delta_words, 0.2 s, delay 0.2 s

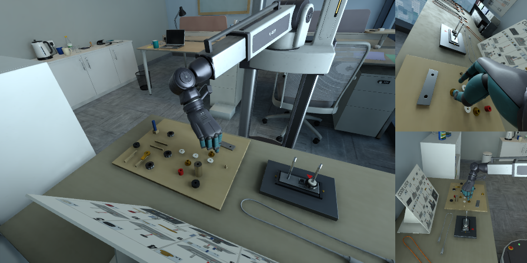R 30 393 450, 8 100 4, 55 -1 -84, 8, tips 15 29 122, 15 66 123, 6 37 87, -9 31 78, -18 32 70. Base. Camera 443, -3 59 81, 100 6 0

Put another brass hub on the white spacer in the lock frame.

R left 5 down 12 away 2 close 2t500503500i500498500m500500500r500500499l500500501 B500500500
